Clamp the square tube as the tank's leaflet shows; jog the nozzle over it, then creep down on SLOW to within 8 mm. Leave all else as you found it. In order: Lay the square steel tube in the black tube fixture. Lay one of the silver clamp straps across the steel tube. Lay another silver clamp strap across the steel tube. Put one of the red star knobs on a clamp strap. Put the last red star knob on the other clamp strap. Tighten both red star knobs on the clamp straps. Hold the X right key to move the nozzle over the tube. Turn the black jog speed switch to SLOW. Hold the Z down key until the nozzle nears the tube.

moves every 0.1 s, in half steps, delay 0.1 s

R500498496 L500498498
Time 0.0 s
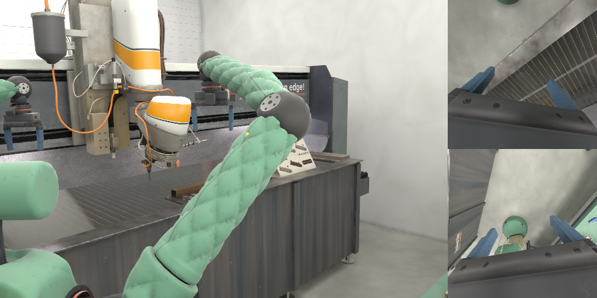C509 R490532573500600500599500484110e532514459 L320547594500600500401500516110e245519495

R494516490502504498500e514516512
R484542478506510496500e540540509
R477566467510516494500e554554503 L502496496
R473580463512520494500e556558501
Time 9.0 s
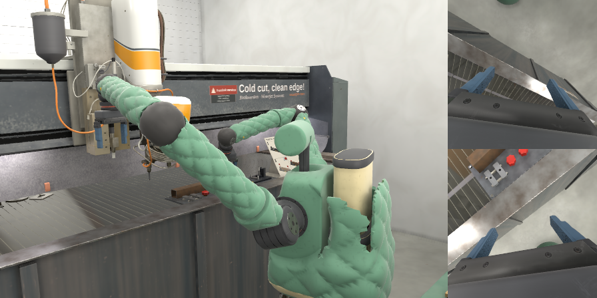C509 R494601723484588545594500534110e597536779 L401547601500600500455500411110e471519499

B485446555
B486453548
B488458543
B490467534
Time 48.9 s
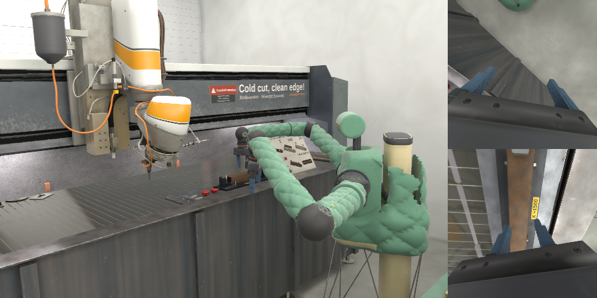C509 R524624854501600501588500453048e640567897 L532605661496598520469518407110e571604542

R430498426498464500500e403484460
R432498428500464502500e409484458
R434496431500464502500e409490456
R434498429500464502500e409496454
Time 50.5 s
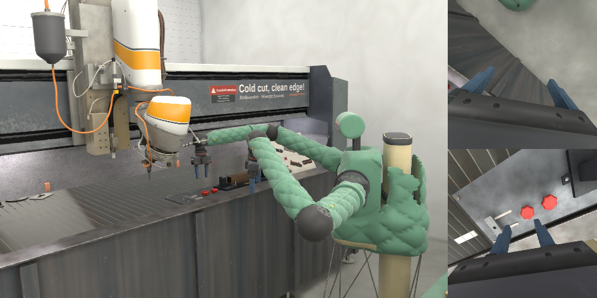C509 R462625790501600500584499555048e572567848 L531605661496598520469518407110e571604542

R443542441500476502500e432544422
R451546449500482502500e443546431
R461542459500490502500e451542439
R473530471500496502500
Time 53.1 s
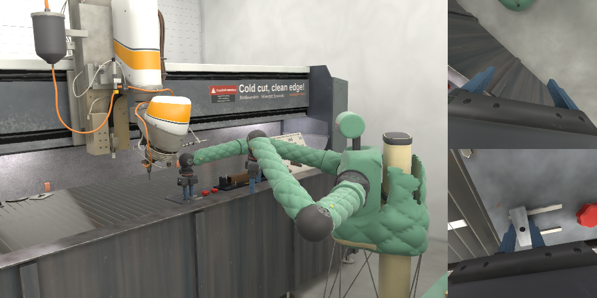C509 R447645774500600500574500568027e560579834 L531605661496598520469518407110e571604543

R504408502500522500500
R510406508500528500500
R518420518500534500500
R529446535500536500500
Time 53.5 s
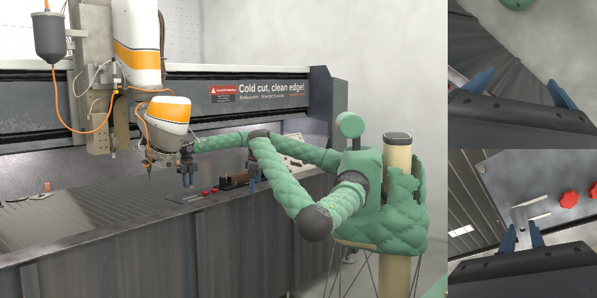C509 R448627775500600500584500554027e563569834 L532605661496598520469518407110e571604543

R541470547500534500500
R547488551500534500500
R549492551500536500500e531488541
R547496549500536500500e529490537
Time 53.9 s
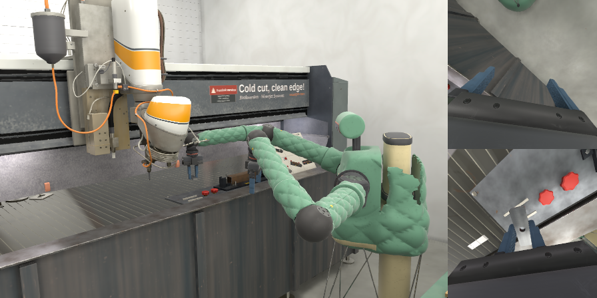C509 R456622785499600500596501529027e572564845 L531605661496598520469518407110e571604543

R543496547500534500500e527494535
R543498547500534500500
R545498549500536500500
R545496549500536498500
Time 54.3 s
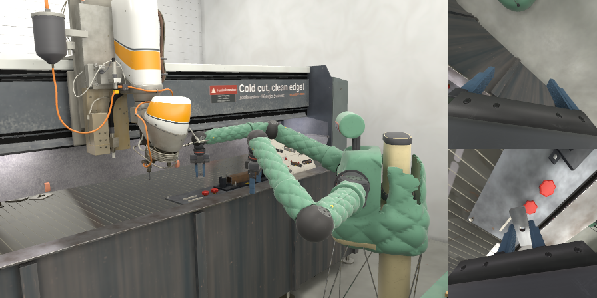C509 R466622796499600500600501502027e581561855 L531605661496598520469518407110e571604542

R543494547498534498500
R545498549500534500500
R545498549500536500500e533494529
R545496549500536500500e533492527
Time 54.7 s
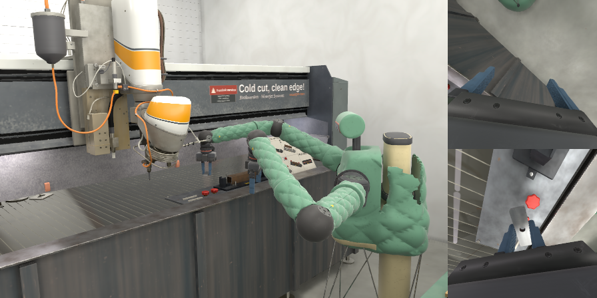C509 R475622806500600500597500475027e590559864 L531605661496598520469518407110e571604542

R545496549500534500500e533498529
R547496553500536500500e539498533
R549496555500536500500e539500533
R553496557500534500500e541502533
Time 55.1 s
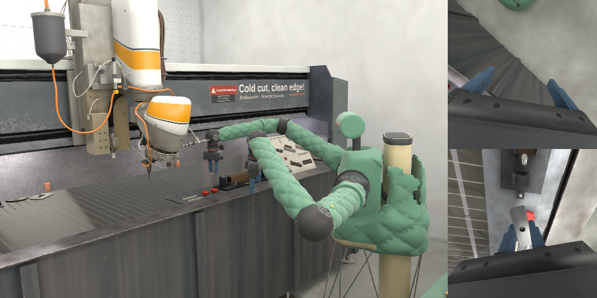C509 R484622817499600500587501450027e601557872 L531605661496598520469518407110e571604542

R557496561500534500500e547502535
R557498563500532498500e549504535
R557500563500528498500e547506533
R543512547500516500500e531512525
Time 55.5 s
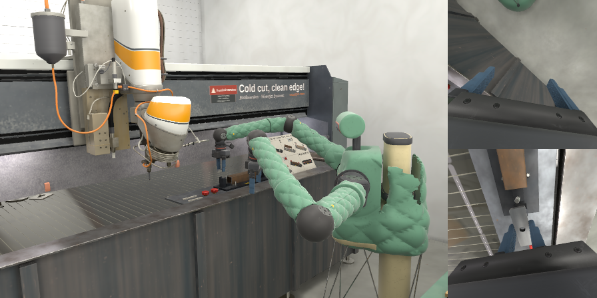C509 R496621831500600500571500430027e615557881 L532605661496598520469518407110e571604542

R527520531
R514518512
R506510504
R502504500500500500500
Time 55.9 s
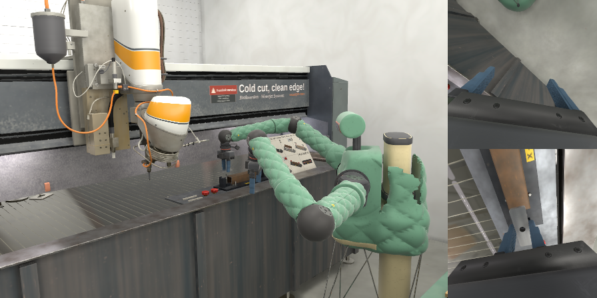C509 R501626836500600500568500427027e618559884 L531605661496598520469518407110e571604542

R502502502
hold
hold
hold
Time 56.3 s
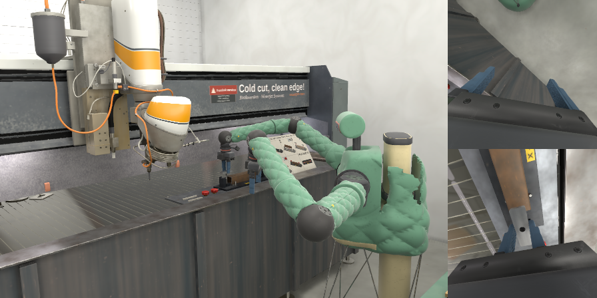C509 R501626836500600500568500427027e618559885 L531605661496598520469518407110e571604542

hold
hold
hold
R504498502
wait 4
R502502500
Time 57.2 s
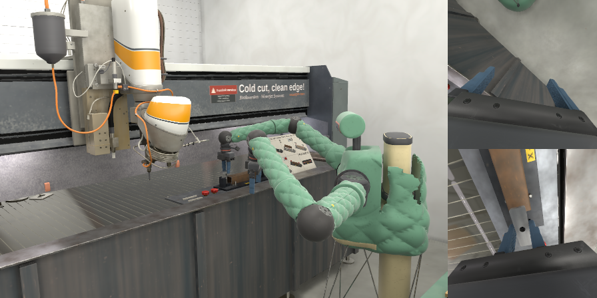C509 R501627836500600500568500427027e618559885 L531605661496598520469518407110e571604542

R502506500498500500500
R502508502
R502508502
R504508502
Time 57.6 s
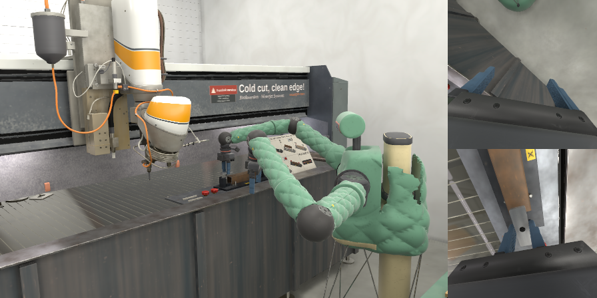C509 R501629836500600500568500427027e618561885 L531605661496598520469518407110e571604542

R504508500
R502508500
R502508502
R502508502
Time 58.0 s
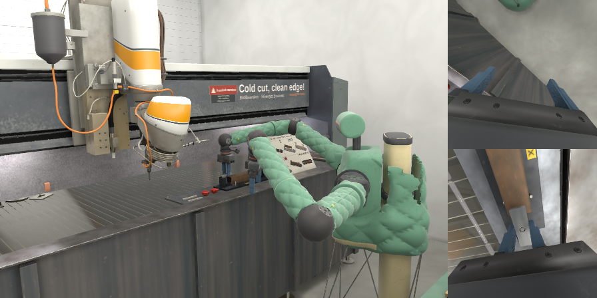C509 R501631836500600500568500427027e618562885 L531605661496598520469518407110e571604542

R504508500
R504508500
R502506502
R502506502
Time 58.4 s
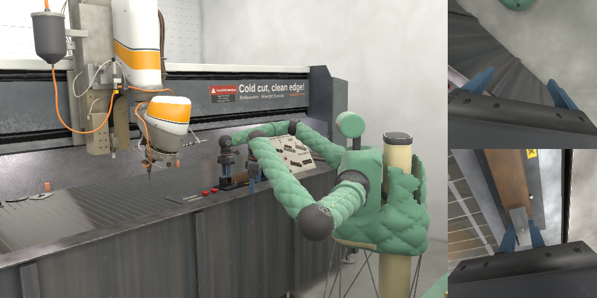C509 R501633836500600500568500427027e617563886 L531605661496598520469518407110e571604542

hold
hold
R502498502
hold
hold
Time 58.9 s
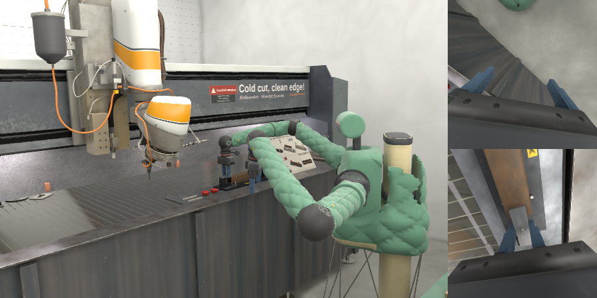C509 R501634837500600500568500427027e617563886 L531605661496598520469518407110e571604542

hold
R504498500500500500521
hold
hold
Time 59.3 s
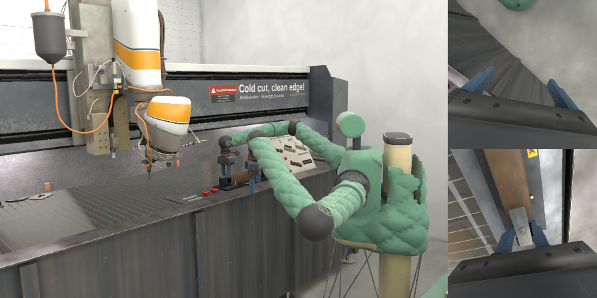C509 R501634836500600500568500427048e617563886 L531605661496598520469518407110e571604542

hold
hold
R502480500500496500500
R500456500500490500500
R496450490500480500500
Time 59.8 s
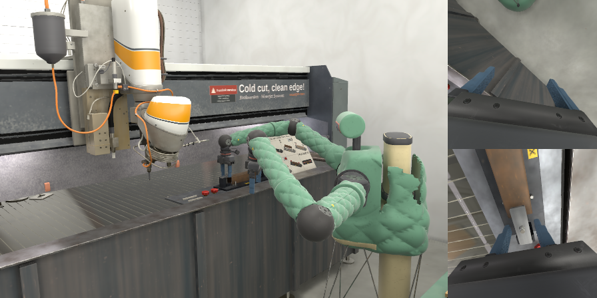C509 R501629836500600500571500429048e618562885 L531605661496598520469518407110e571604542

R490462478500470500510
R483476472500464500500
R481488472500462500500e460500477
R483496472500462500500
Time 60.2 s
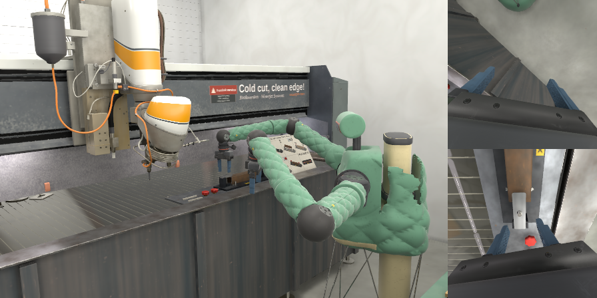C509 R497624831500600500586499449058e613560882 L531605661496598520469518407110e571604542

R485496472500464500500
R485498474500464500500
R485498474500462502500
R485502474500462500500
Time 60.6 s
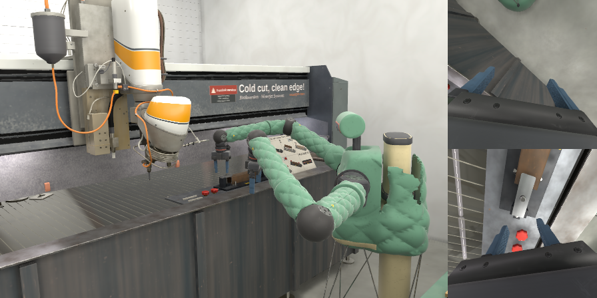C509 R493624824500600500597500476058e607562879 L531605661496598520469518407110e571604542

R487504474500464500500e462510479
R487506474500464500500e466506479
R485506474500462500500
R485510476498464500500
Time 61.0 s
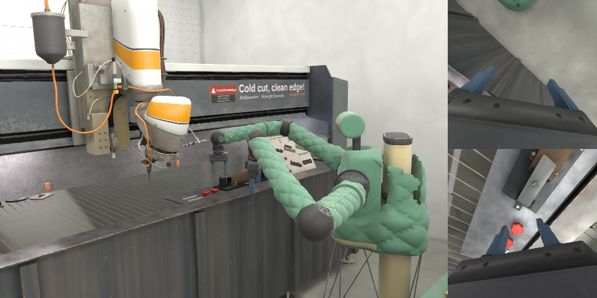C509 R489626818501600501600499504058e602563876 L531605661496598520469518407110e571604542

R485516476498464500500
R487518474500464502500
R485520472500462502500
R483524470500466500500
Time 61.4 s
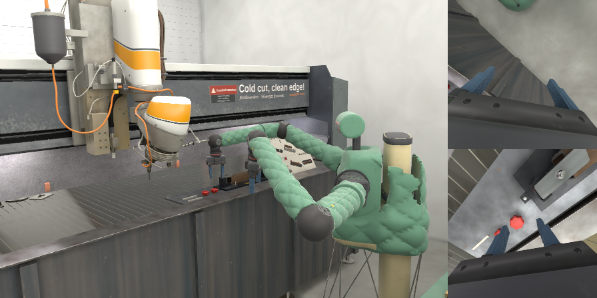C509 R485630812500600500595500533058e596567873 L531605661496598520469518407110e571604542

R483526470500472500500
R488520478500482500500
hold
hold
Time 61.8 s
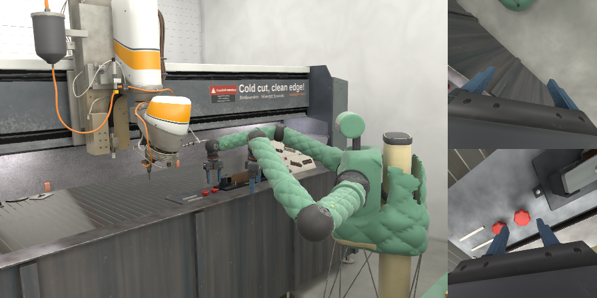C509 R482635807501600500589499545058e592569871 L531605661496598520469518407110e571604542

hold
hold
R500520500e486510492
R500542500e484518494
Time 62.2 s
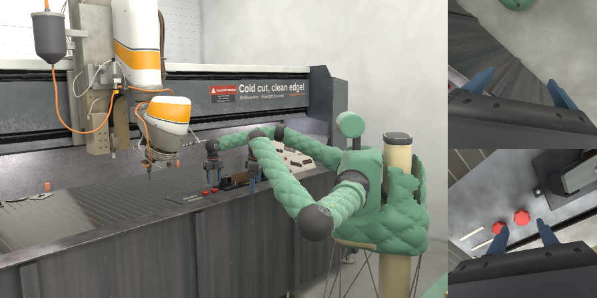C509 R482636807501600500589499545058e591570871 L532605661496598520469518407110e571604542

R502548500
R504546500
R504538500
R504526500
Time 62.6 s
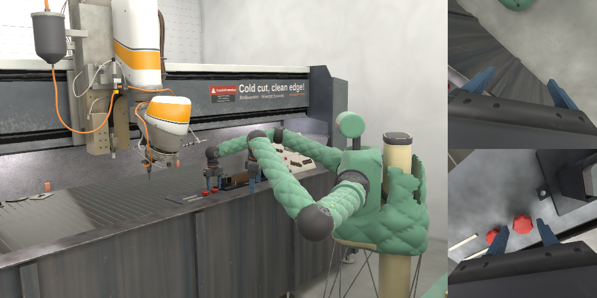C509 R482647807501600500589499545058e590574871 L531605661496598520469518407110e571604542

R502514500
hold
hold
R504496502500498500460
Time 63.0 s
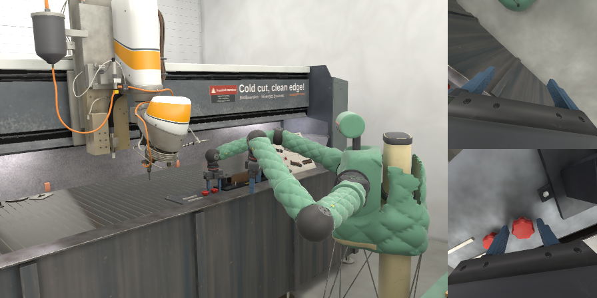C509 R482649807501600500589499545058e590575871 L531605661496598520469518407110e571604542

R504496502500498500460
R502498500500500502460
R502498500500500502460
R502498500500500500490
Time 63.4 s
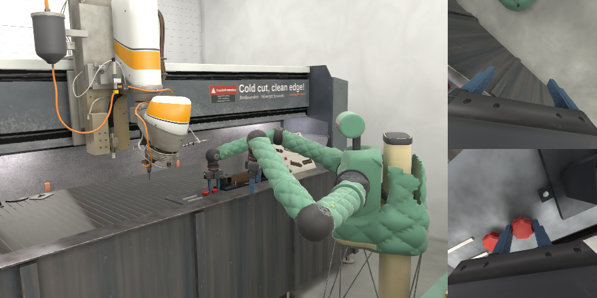C509 R482649807500600500589500546041e590575872 L531605661496598520469518407110e571604542

R502498502500500500490
R502498502500500500490
hold
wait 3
R504472500500498500500
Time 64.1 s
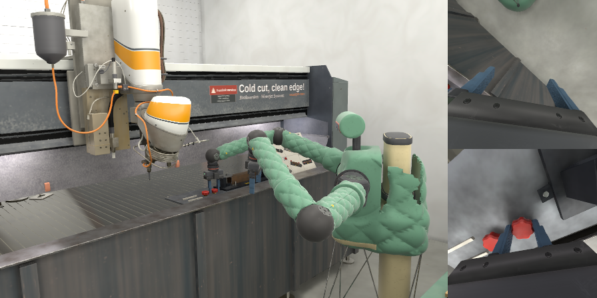C509 R482649807500600501589499546041e590575872 L531605661496598520469518407110e571604542

R504444500500494500500
R502426500500482500500e498476488
R502424502500470500500e496478488
R502428502498466500500e496484490
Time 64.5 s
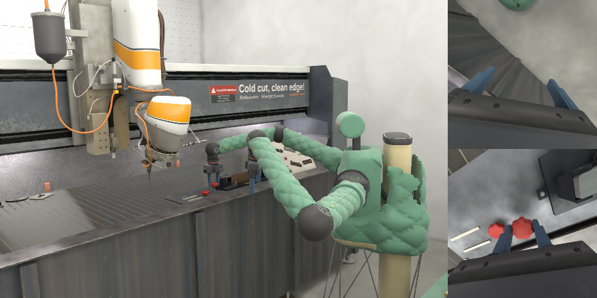C509 R482635807500600501582499557041e591570871 L532605661496598520469518407110e571604542

R504436506498466500500
R510444514500464500500
R517456524500464500500
R525470535500464500500
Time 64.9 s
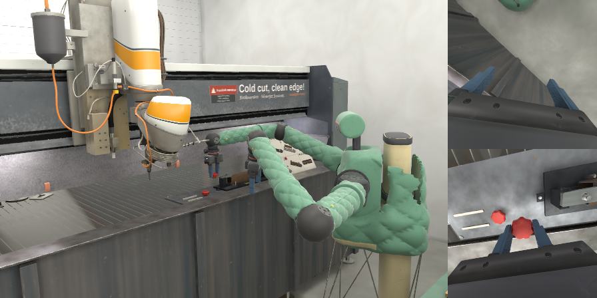C509 R484623810500600500563500577041e595567872 L531605661496598520469518407110e571604542

R529482543500466500500
R531492545500466500500
R533498547500466500500e525514525
R533498547500466500500e527512525
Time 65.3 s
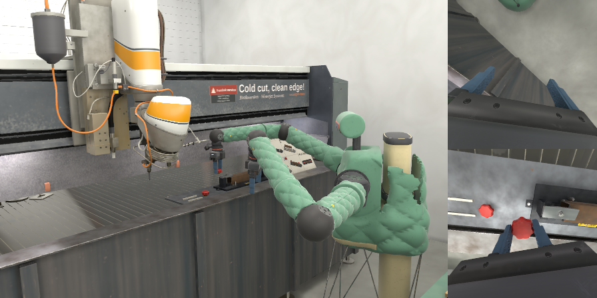C509 R490622819500600500541500591041e602569879 L531605661496598520469518407110e571604542

R535496551500464500500e529516527
R537498555500466500500e535518529
R539500559500468500500e535520529
R535502551500478500500e530518523
